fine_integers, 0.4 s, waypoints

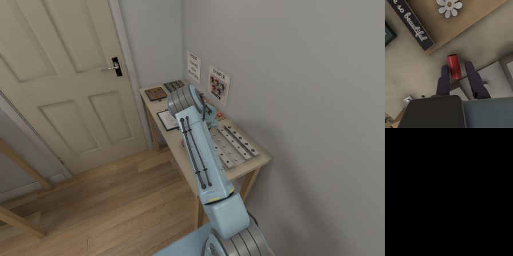R 646 -246 -5, 34 -13 -93, -36 -93 0, 29. Camera 15 147 664, 67 -34 -66, -45 -89 0
64593,-24554,-537,29698,-5560,5531,2867

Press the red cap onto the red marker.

64597,-24560,-524,29696,-5560,5531,1067
